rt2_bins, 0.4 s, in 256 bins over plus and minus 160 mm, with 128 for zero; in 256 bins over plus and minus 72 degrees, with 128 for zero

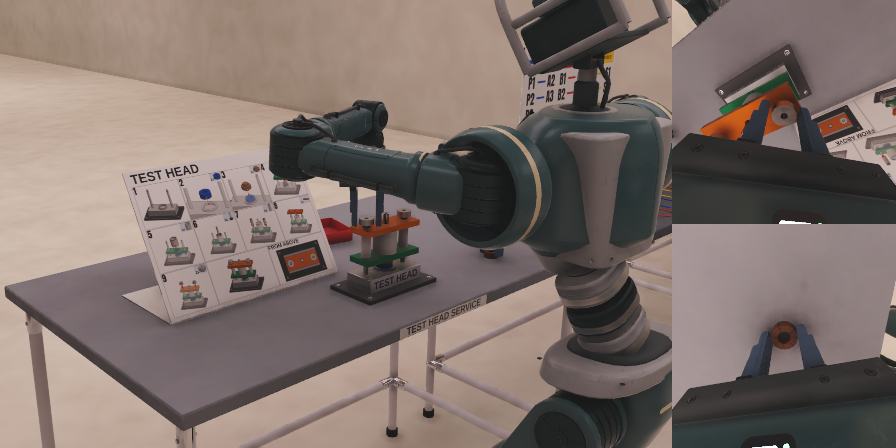R 417 -312 18, 0 -1 -100, -100 0 0, 33. L 456 61 157, 0 0 -100, 67 75 0, 37. Base. Camera -645 1149 628, 71 -64 -30, -67 -74 0

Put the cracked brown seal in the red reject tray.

0 128 128 128 128 128 128 255 127 128 128 128 128 219 169 128 128 128
